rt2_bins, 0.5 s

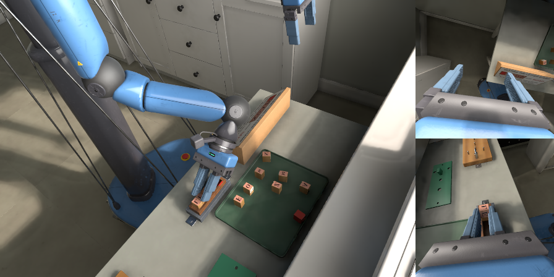R 272 -394 58, -47 -61 -64, -79 61 0, 21. L 581 2 230, 14 -9 -99, -57 -82 -1, 94. Base. Camera 400 -796 737, -12 64 -75, 99 1 -16

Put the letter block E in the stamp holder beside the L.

0 128 128 127 128 128 128 171 128 128 128 128 128 128 0 128 128 128
